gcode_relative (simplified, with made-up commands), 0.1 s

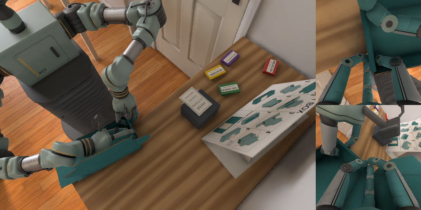R 591 79 92, 19 83 -52, 96 -5 27, 5, tips 0 -9 146, 13 0 147, -4 9 146. L 514 116 28, 29 -20 -94, 11 -97 24, 4, tips 0 16 146, 9 -1 145, 0 -4 143. Base. Camera 854 57 804, -37 23 -90, 65 76 -7

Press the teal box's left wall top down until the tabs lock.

T1 G91 G1 X-8.5 Y-18.9 Z6.6 A-0.6 B4.1 C-3.3 S46.4
T1 M100 (thumb) 0.0 -7.4 0.4
T1 M100 (index) 5.2 8.4 0.0
T1 M100 (middle) -5.8 0.0 -0.8
T2 G91 G1 X-0.1 Y-1.2 Z0.6 A0.8 B-0.2 C1.5 S24.5
